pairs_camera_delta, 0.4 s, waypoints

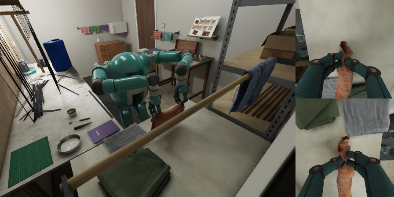R 50 103 815, 10 87 48, -55 -35 76, 1, tips 0 -9 143, 12 10 145, -12 9 145. L 229 30 910, 12 87 48, 57 34 -75, 2, tips 0 8 142, 12 -10 145, -12 -13 145. Base. Camera 1554, -5 -84 -54

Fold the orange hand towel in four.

R: position x=+9 y=-10 z=-26 rotation rx=-1.2 ry=-0.9 rz=-1.0 grip=-1 thumb thumb_x=+0 thumb_y=+18 thumb_z=-10 index index_x=+0 index_y=-14 index_z=-6 middle middle_x=+0 middle_y=-12 middle_z=-5 | L: position x=+7 y=-13 z=-18 rotation rx=-0.2 ry=+0.0 rz=-0.1 grip=-2 thumb thumb_x=+0 thumb_y=-16 thumb_z=-8 index index_x=+0 index_y=+13 index_z=-6 middle middle_x=+0 middle_y=+16 middle_z=-7 | base forward=+1 left=+0 turn_left=+0.0
